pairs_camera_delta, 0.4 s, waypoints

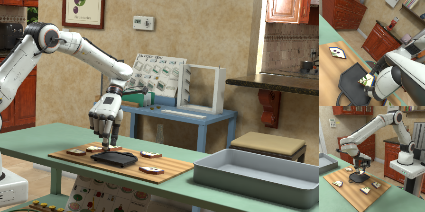R -189 146 2009, -6 99 15, -29 12 -95, 29, tips 22 32 177, 21 100 177, 9 64 89, -14 61 79, -31 59 72. Base. Camera 569, 6 -98 -17

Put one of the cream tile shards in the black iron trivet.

position x=-26 y=+3 z=-1 rotation rx=-0.8 ry=+11.7 rz=+2.9 grip=-16 thumb thumb_x=+1 thumb_y=+16 thumb_z=-3 index index_x=+2 index_y=-15 index_z=-3 middle middle_x=+0 middle_y=-1 middle_z=+1 ring ring_x=+0 ring_y=+0 ring_z=+0 little little_x=+1 little_y=+0 little_z=+0 | base forward=+0 left=+0 turn_left=+0.0
